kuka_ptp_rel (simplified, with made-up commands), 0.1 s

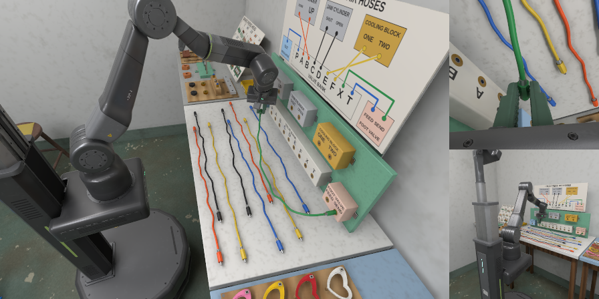R joints -7 44 65 20 58 -59, 688 85 913, 21 32 -93, -84 54 -1, 12. Torso joints 380. Base. Camera 278 -635 1439, 24 70 -68, 94 -33 0

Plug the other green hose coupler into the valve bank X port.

PTP_REL {A1 0.89, A2 -1.89, A3 0.32, A4 -1.21, A5 0.39, A6 3.75}
GRIP(0.0)
